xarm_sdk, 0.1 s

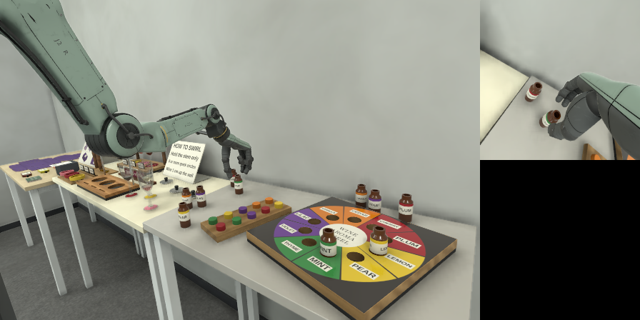R 692 -170 90, 0 0 -100, 85 -53 0, 53, tips 19 20 149, 31 92 150, 8 91 150, -14 48 80. Base. Camera -243 -503 384, 92 31 -24, 30 -95 -8
arm.set_servo_cartesian([691.5, -170.2, 90.5, 179.9, 0.0, 58.1])
arm.set_gripper_position(388)
arm.move_thumb(19.4, 20.1, 149.0)
arm.move_index(30.6, 92.2, 149.9)
arm.move_middle(8.2, 91.4, 149.8)
arm.move_ring(-13.5, 48.4, 79.7)
base.move(0.0, 0.0, 0.0)

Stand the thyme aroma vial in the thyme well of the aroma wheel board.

arm.set_servo_cartesian([691.6, -170.2, 70.3, 179.9, 0.0, 58.1])
arm.set_gripper_position(324)
arm.move_thumb(19.4, 25.1, 149.0)
arm.move_index(30.6, 87.2, 149.9)
arm.move_middle(8.2, 86.4, 149.8)
arm.move_ring(-13.5, 48.6, 79.2)
